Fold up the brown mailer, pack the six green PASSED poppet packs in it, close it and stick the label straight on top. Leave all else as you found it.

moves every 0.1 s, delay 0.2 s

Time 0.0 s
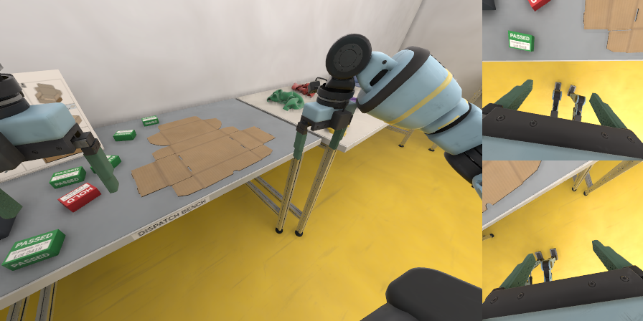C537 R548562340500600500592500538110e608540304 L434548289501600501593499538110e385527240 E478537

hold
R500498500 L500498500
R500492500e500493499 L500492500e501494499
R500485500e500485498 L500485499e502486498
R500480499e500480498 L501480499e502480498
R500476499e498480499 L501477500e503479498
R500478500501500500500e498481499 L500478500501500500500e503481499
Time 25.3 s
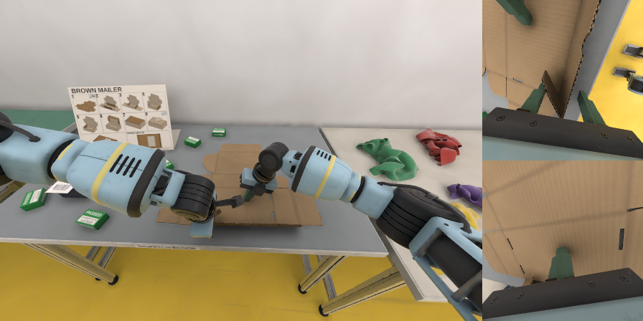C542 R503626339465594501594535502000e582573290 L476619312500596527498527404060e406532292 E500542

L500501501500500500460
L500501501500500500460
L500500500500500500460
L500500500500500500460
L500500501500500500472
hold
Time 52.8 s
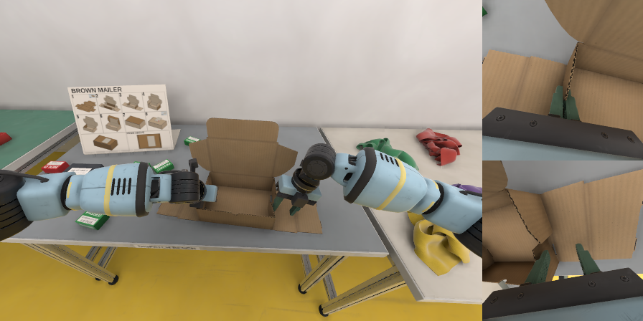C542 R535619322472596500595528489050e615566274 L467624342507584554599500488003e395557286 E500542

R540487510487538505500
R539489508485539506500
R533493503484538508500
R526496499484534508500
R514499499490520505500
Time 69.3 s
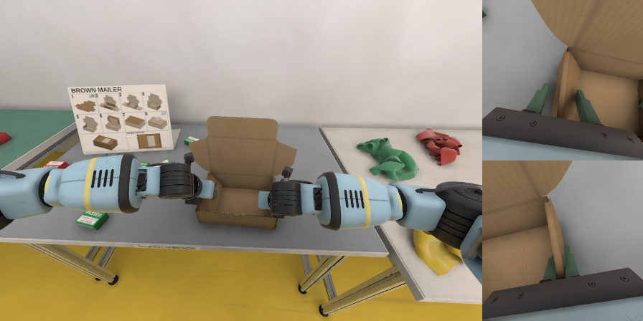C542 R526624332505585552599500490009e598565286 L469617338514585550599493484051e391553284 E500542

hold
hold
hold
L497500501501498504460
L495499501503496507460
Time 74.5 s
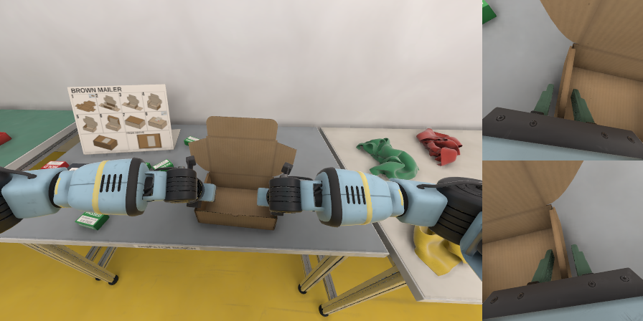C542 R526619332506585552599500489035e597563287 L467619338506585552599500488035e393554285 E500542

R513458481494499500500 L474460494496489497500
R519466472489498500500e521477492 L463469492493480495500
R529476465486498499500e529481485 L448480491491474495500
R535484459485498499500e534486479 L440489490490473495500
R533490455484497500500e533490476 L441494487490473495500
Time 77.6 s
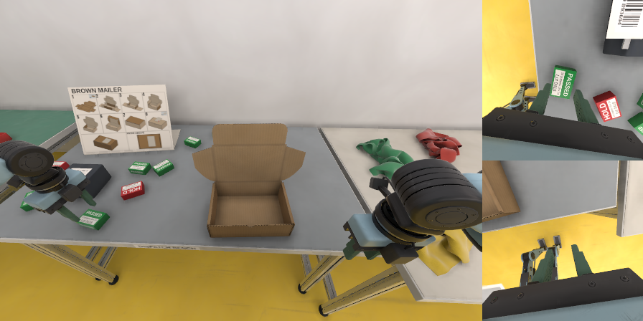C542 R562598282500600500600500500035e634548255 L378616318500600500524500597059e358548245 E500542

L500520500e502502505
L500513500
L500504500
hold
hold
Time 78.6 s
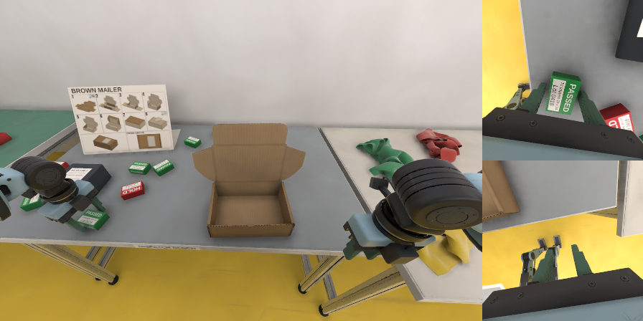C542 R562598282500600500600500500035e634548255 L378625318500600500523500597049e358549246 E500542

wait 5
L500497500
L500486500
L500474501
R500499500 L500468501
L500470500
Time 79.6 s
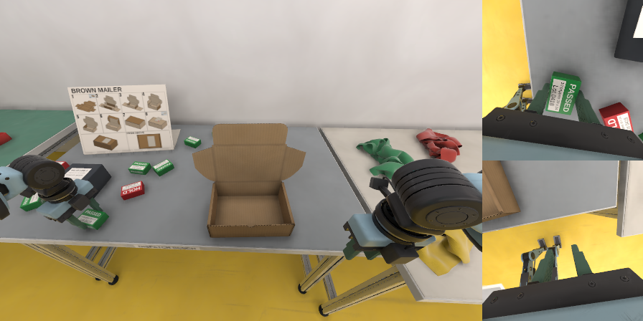C542 R562598282500600500600500500035e634548255 L378621318500600500523500597048e358548245 E500542

L500482500
hold
hold
hold
L525493505500509500500
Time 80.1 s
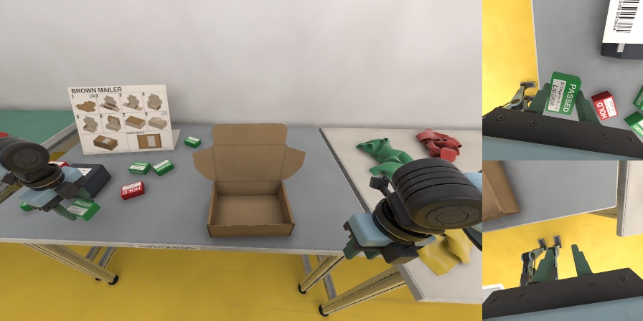C542 R562598282500600500600500500035e634548255 L378611318500600500523500597048e357546244 E500542

L550486509500518500500
L560483511500521500500e513494529
L558484511500520500500
L557483511500521500500
L558483511500521499500
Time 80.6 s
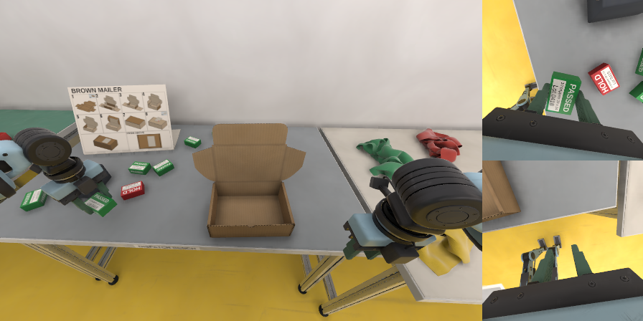C542 R562597282500600500600500500035e634548255 L401604322499600500550500587048e363544255 E500542

L558485511500520499500
L558486510500520500500e529492535
L558489508500521500500e532492534
L558492507500521500500e536495533
L559496505500520500500e538498531
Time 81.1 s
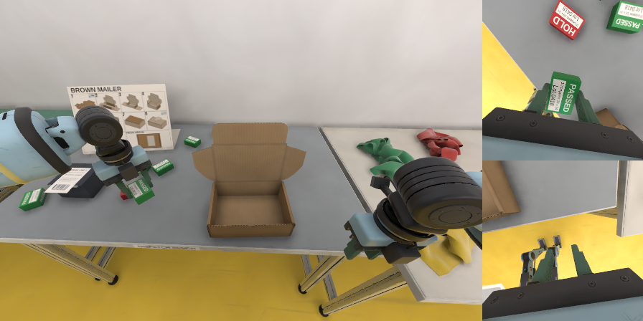C542 R562597282500600500600500500035e634548255 L430597327499600500577500563048e377541274 E500542

R500501500 L559501503500520499500e540500529
L559504502500521499500e541502526
L559505501500521500500e544503524
L559507500500520500500e546504521
L560507500500520500500e549504518
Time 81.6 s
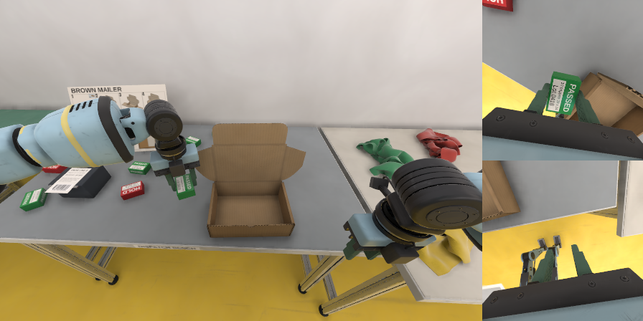C542 R562598282500600500600500500035e634548255 L463597329500600500596500528048e400541290 E500542

L560506500501521499500e551503515
L556507500500519499500e549504511
L534503500500511500500
L511500500
L499499500501501499500
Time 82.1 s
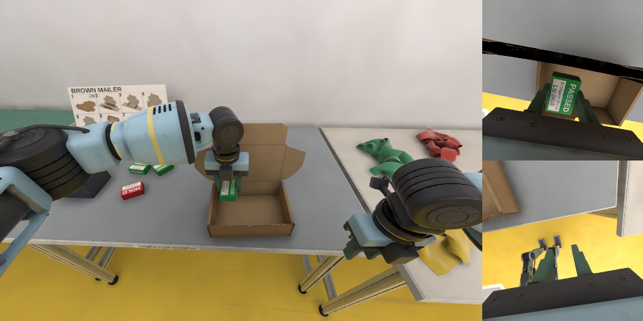C542 R562598282500600500600500500035e634548255 L494601329499600499600500492048e425543297 E500542

L498499500
hold
L502500498500498500500
L512504488500494500500
L522510479500491500500
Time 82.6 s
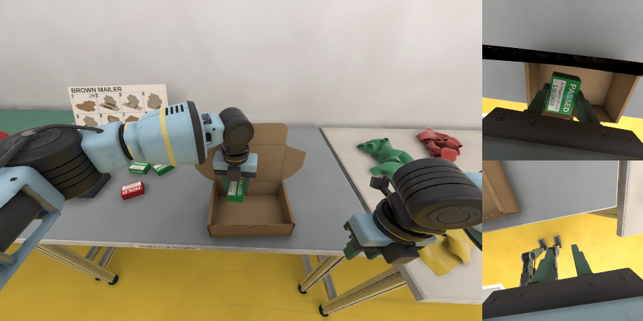C542 R562597282500600500600500500035e634548255 L495601329500600500600500490048e425543297 E500542

L520519480500493500500
L514527486500496500500
L508532492
L504534495e506516499
L502531498e504514499
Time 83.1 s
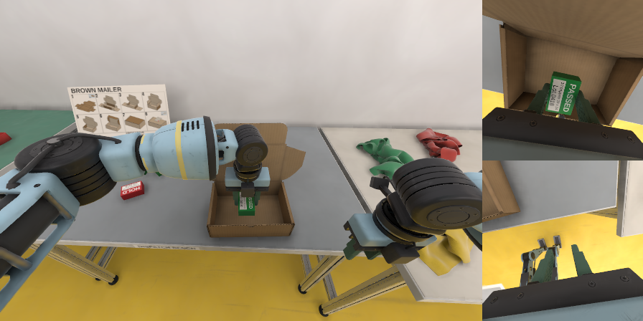C542 R562598282500600500600500500035e634548255 L503611321500600500600500501048e431550297 E500542

L501525499e502514498
L500515499e501508499
hold
hold
hold
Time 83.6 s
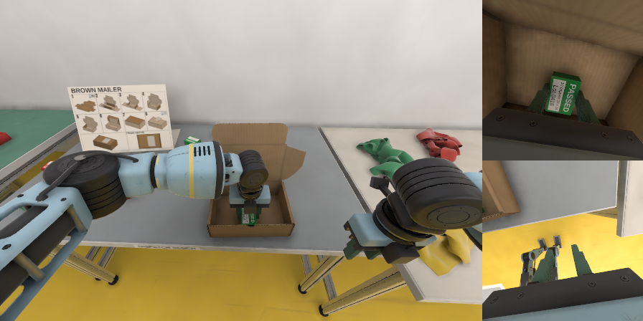C542 R562597282500600500600500500035e634548255 L504624320500600500600500501048e432556297 E500542

L500493500500500500514
L499483501500500500507
L497473501
L492468500
L483467500500499500500
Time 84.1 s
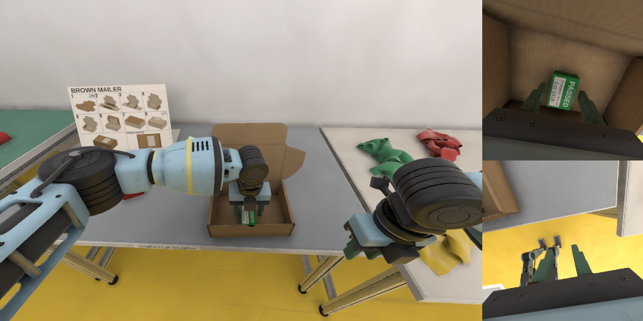C542 R562597282500600500600500500035e634548255 L504617320500600500600500501062e431552297 E500542

L472470500501498501500e473480498
L460477501501497501500e464483495
L452485501502496501500e457489491
L445491501502496501500e450493486
L442494501503496501500e450495482
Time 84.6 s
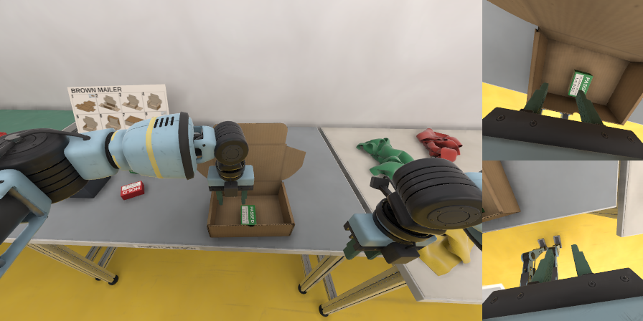C542 R562598282500600500600500500035e634548255 L486603320499600503600501506055e413544295 E500542

L440495501503496501500e449496477
L440495501502496501500e451496474
L440496501502496501500e454497471
L440495501502496501500e457498468
L441494502503496501500e462497467
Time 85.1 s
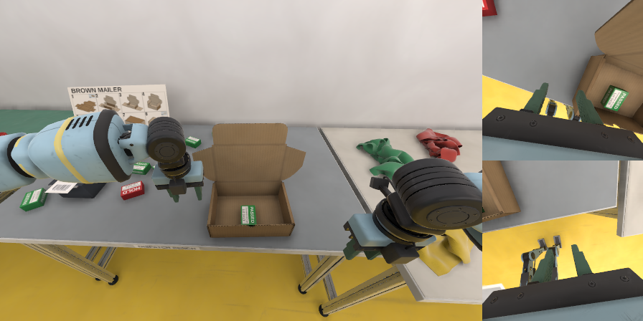C542 R562597282500600500600500500035e634548255 L453600321497600508599502514055e386541281 E500542

L441496501503496501500e465498465
L441495501503496501500
L440495501503495501500
L440496500502495501500
L440495501502496501500
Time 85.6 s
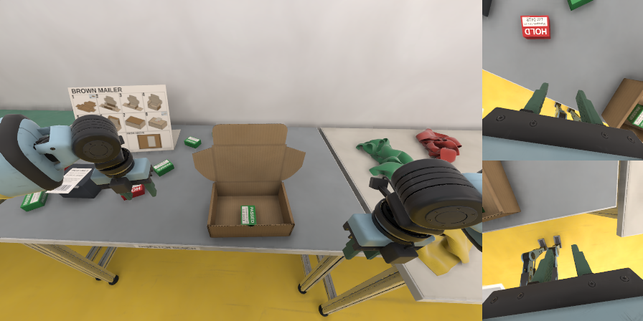C542 R562598282500600500600500500035e634548255 L420598322495599514598502522055e366541261 E500542

L440495502503496502500
L440495501503496502500
L440495501503496501500
L440495501503496501500
L440495501503496501500
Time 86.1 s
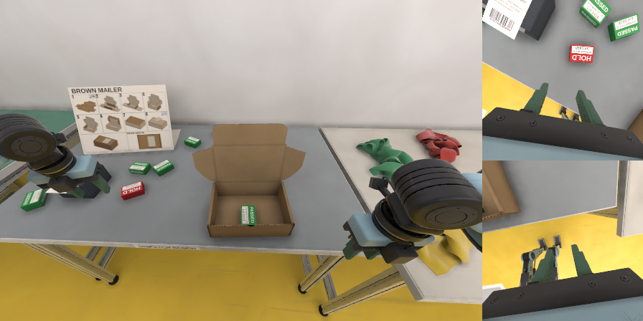C542 R562598282500600500600500500035e634548255 L387595322492598518596502529055e357543243 E500542

L440495501503495501500
L440495502503495501500
L441495502503496501500
L440495501503496502500
L441496502503496502500e499497497
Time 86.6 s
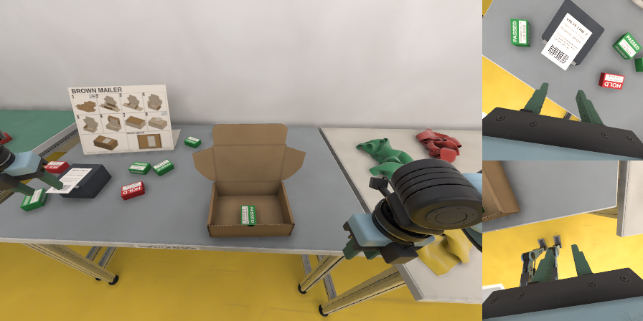C542 R562598282500600500600500500035e634548255 L353592323490597523593501537055e354543234 E500542

L445501505503496501500e500496505
L451508510503495501500
L458518515503495502500
L464526520503496502500
L472534525503496502500
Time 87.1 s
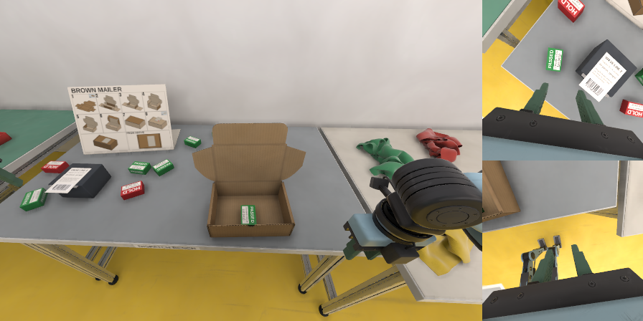C542 R562597282500600500600500500035e634548255 L325595326486595527590501544055e355542238 E500542

L480538528503496502500
L489528520
L497511508
hold
L501500500501500500500
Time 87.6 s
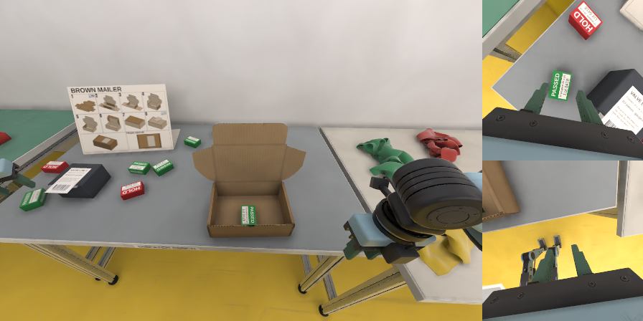C542 R562598282500600500600500500035e634548255 L315609336483594529587501549055e362548253 E500542

hold
L500502501500500500517
L498514502
L496529503500499500500
L496534502
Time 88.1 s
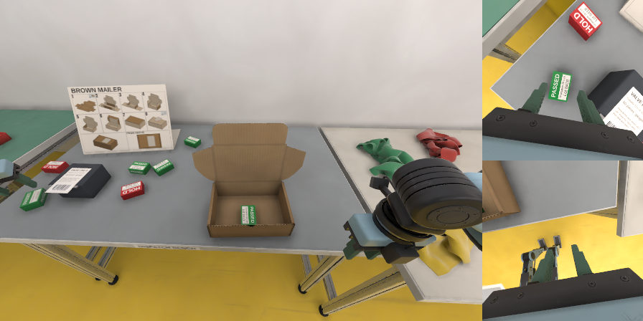C542 R562598282500600500600500500035e634548255 L314612337483594530587500549072e362549255 E500542

L497530501
L499518500
L500507500
hold
hold
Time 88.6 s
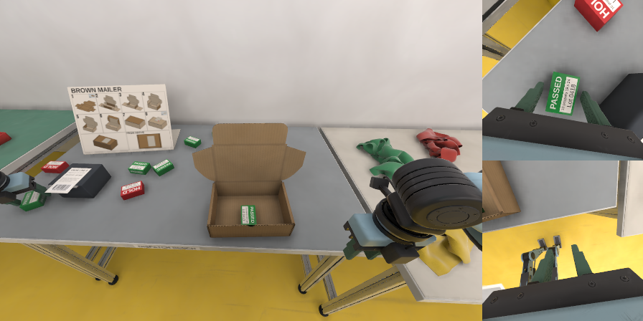C542 R562598282500600500600500500035e634548255 L313624337483594530587500550072e366556259 E500542

L499500500500500500464
hold
hold
L501500500
hold
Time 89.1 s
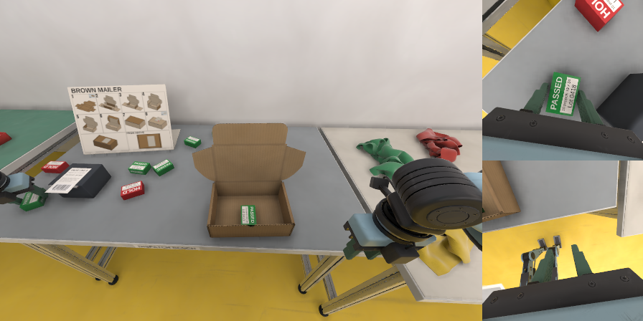C542 R562598282500600500600500500035e634548255 L313624337483594530587500550048e367556260 E500542

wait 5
L500499500
L500489500
L500476500
L500468500
L500468500e494483495
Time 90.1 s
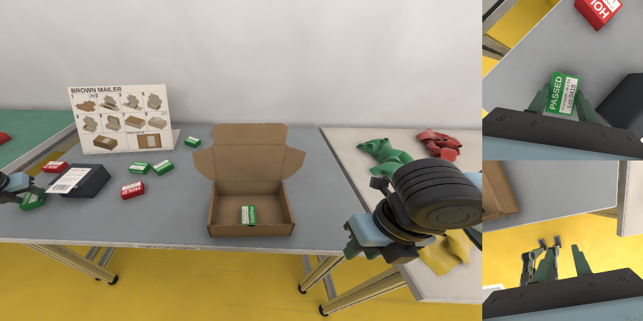C542 R562598282500600500600500500035e634548255 L313621337483594529587500550048e365553258 E500542

L500479500
L500492500
hold
hold
L508487492500501500500
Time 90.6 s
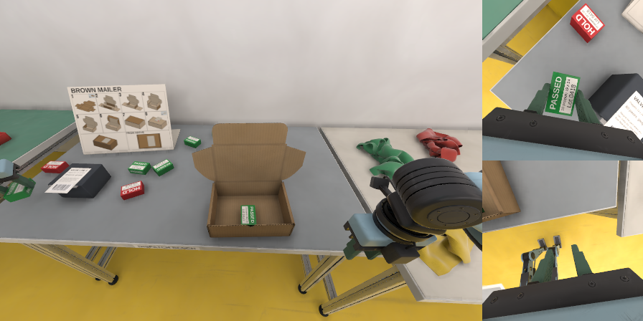C542 R562597282500600500600500500035e634548255 L313610337483594529587500550048e363548256 E500542

L516474483500502500500
L520469478500503499500
L528469479500504498500
L535471480500504498500
L543477483500504499500
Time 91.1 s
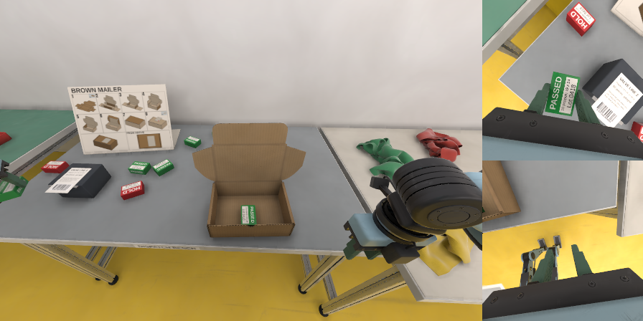C542 R562597282500600500600500500035e634548255 L322598329485594530589500546048e356543240 E500542

L549484488500504499500
L554492493500504498500
L558498496500504498500
L561502498500504499500
L562503499500504499500
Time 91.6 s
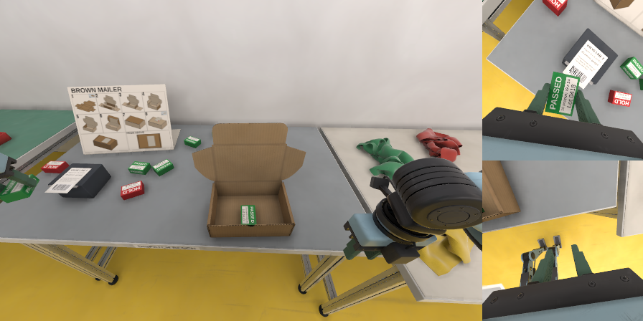C542 R562597282500600500600500500035e634548255 L353591323489594532592498539048e353543228 E500542

L561503499500504498500e501498510
L561503499500504498500e502495514
L561502499500504499500
L561503499500505499500
L561503499500505499500
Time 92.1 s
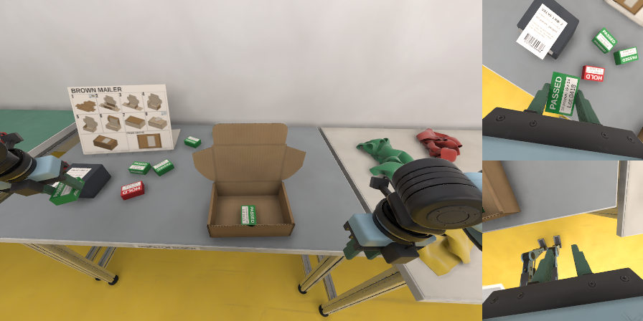C542 R562598282500600500600500500035e634548255 L383593323492594533594497533048e354542235 E500542

L561502499500504499500
L561503499500504499500
L560503499500504499500e516498536
L560503499500504498500e519496537
L560502499500504499500
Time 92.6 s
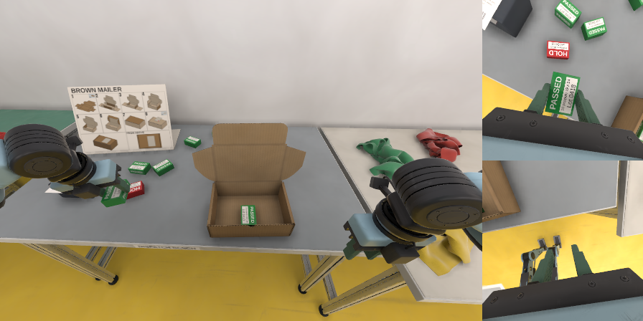C542 R562597282500600500600500500035e634548255 L416595322496594533597495525048e361541252 E500542

L560502499500504499500
L560503499501504499500
L560503499501504499500e537499539
L560503498500504499500e540498537
L560502498500504499500e544500535
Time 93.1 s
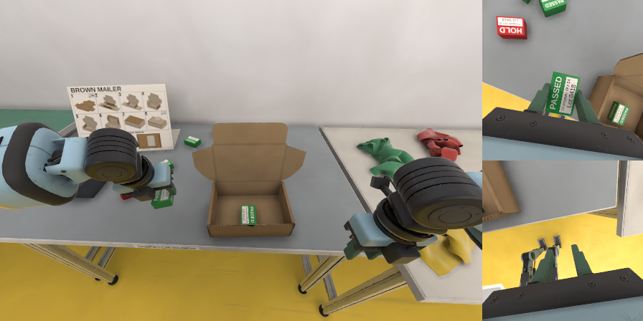C542 R562597282500600500600500500035e634548255 L450596322500594534598494518048e378541275 E500542

L559503499500504499500e545503531
L560502499501504499500e548502528
L561502499501504499500e552502525
L560503499500504499500e551503520
L559502499500505498500e551503515
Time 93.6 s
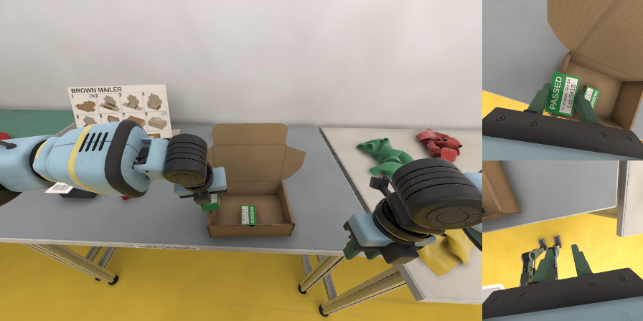C542 R562598282500600500600500500035e634548255 L483598321504594534599492511048e405542292 E500542

L558505499501505498500e550505511
L554509499501504499500e549507508
L545516499501503499500e542510504
L535524499500503499500e532515501
L523531500e522518499
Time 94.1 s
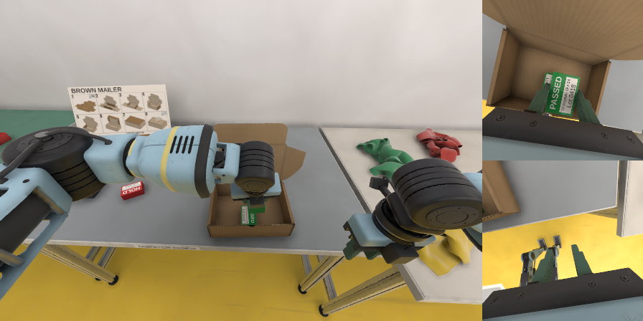C542 R562598282500600500600500500035e634548255 L513603320508594534599491503048e432546297 E500542

L512537500e514521498
L504536500e506519498
L499532500
L498519500
L499506500
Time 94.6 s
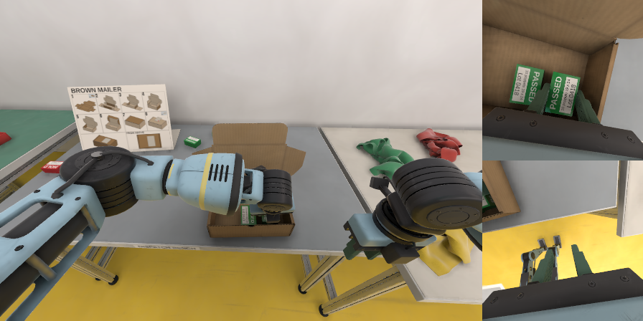C542 R562597282500600500600500500035e634548255 L520621320509594534599490502048e439556296 E500542

hold
hold
L500497500500500500514
L500491500500500500507
L499479501
L495470501
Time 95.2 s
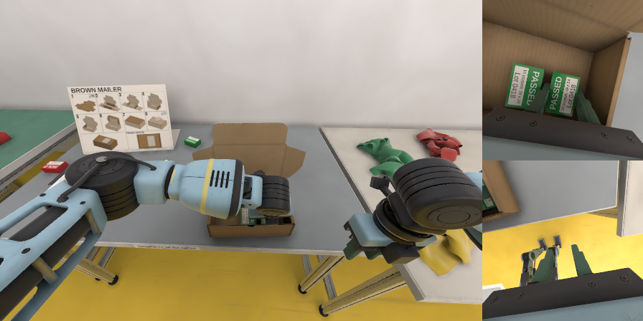C542 R562597282500600500600500500035e634548255 L520621320509594534599490502057e440556296 E500542

L488466502500501500500
L479467503500502500500e476478501
L470471505500505501500
L462476506500508501500
L453484506500509501500
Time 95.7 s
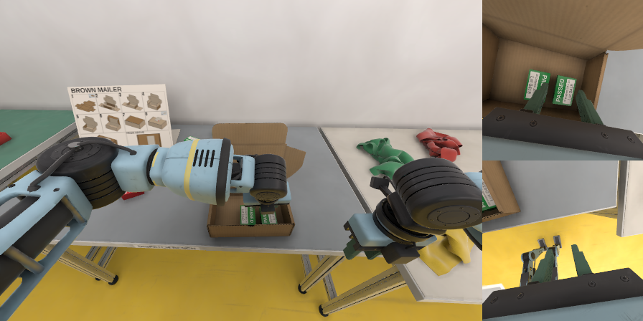C542 R562598282500600500600500500035e634548255 L513605322510593534599490499055e429546297 E500542

L447488508501510501500e445490488
L445490508500510502500e446491484
L445490508500509502500e448494480
L446493510500509501500e451496477
L448496514500510501500e457498476
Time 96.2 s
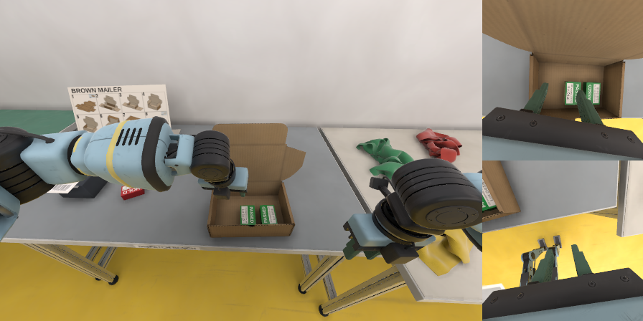C542 R562598282500600500600500500035e634548255 L486597325514593533598493481055e400541290 E500542

L450499520500510502500e464500477
L453502525501509502500e472502480
L456507530501509502500e479505484
L458510534500510501500e487506489
L459511537500510501500
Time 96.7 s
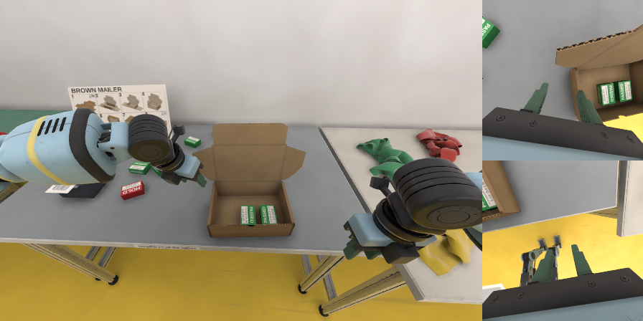C542 R562598282500600500600500500035e634548255 L458596336517594531593495463055e382542278 E500542

L459512539501510502500
L460513539501509502500
L461512539501509502500
L460512539501510502500
L461513538501510501500
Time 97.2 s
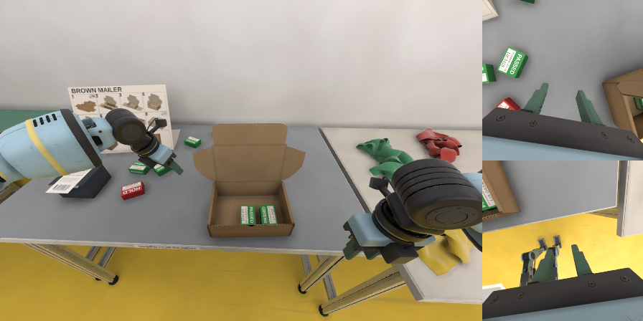C542 R562598282500600500600500500035e634548255 L435603357520594528585497447055e382547278 E500542

L466511534501508501500
L471509529501507502500
L476507525501506502500
L486505514501504501500
L496501505
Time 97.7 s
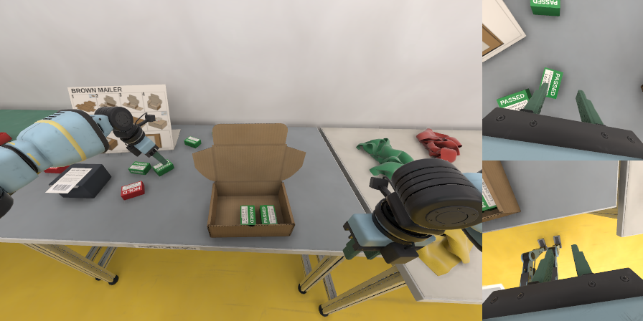C542 R562598282500600500600500500035e634548255 L416609375523594525575499434055e394552286 E500542

hold
hold
hold
hold
L501517501500500500518
